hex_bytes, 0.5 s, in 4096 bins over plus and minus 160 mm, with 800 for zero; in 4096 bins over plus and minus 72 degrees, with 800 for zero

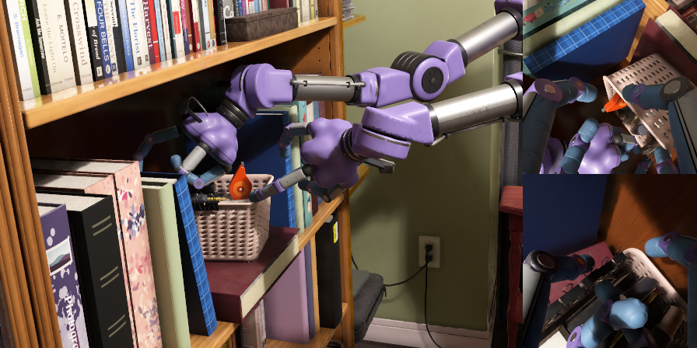R -211 392 1244, -69 67 -27, -11 27 96, 10, tips 0 -40 182, 70 0 179, 0 -10 160, 26 0 114. L 41 369 1264, -53 40 75, 45 88 -15, 50, tips 0 35 179, 35 0 179, 0 -35 179, -110 1 178. Camera 1426, -2 28 96, 100 7 0

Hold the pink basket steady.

7A381F863800800800FFF800800800800800800800800800800800800800800800800800800BEB80080080080080080080080080081E7DE808
